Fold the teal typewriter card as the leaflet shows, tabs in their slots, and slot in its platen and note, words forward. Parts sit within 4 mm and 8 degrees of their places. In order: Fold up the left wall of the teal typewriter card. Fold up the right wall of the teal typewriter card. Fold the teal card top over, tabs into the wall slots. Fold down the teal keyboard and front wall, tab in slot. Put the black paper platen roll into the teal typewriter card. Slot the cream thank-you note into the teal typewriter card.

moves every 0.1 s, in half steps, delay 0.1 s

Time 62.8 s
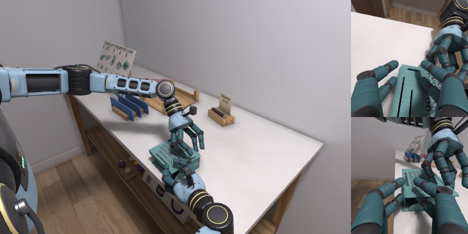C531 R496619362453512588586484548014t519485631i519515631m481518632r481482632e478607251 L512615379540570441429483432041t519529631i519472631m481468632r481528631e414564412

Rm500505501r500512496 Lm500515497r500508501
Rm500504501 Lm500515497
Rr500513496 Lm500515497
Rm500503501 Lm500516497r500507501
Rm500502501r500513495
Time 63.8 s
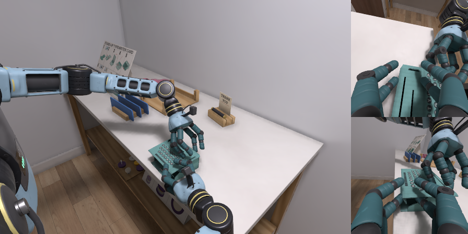C531 R496619362453512588586483548018t519482631i519517631m481518632r481483631e478607251 L512615379540570441429483432041t519529631i519472631m481471631r481531631e414565412

R492496495t500495500i500505500m500511500r500503497
R492496495t500493500i500507500m500515500r500498498 Lr500502501
R492496495t500495500m500515500r500497499 Lm500513497
R494496497r500496500 Lr500499500
Rm500510500r500497500 Lm500510498r500497500
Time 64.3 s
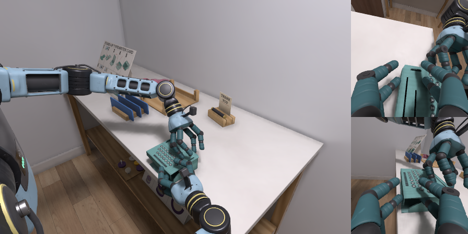C531 R494619360454512588586483548036t519474631i519526631m481528631r481479629e476607249 L511615379539570441429482432041t519529631i519472631m481476630r481535632e414565412

Rr500497501 Lm500509498r500495500
Rr500497501 Lm500507498r500494499
Rm500506500 Lm500507499r500493499
Rm500504501r500498501 Lm500506499r500491499
Rm500503501 Lm500506499r500491499
